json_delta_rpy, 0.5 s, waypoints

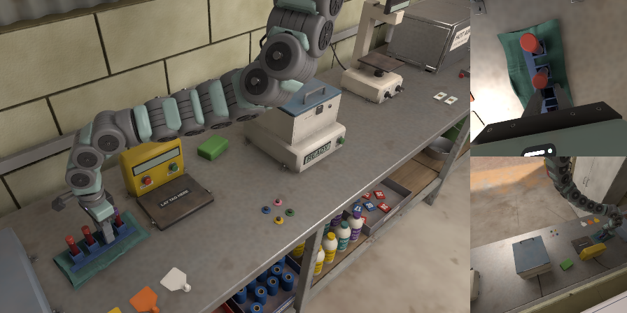R 629 112 31, 0 0 -100, 75 -66 0, 29. Base. Camera 235 746 855, 3 -77 -64, -100 -3 0

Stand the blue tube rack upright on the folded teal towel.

{"arm": {"position": {"x": 0.0, "y": 0.0, "z": -1.0}, "rotation": {"roll": -0.1, "pitch": 0.1, "yaw": 0.0}, "grip": 0.48}}
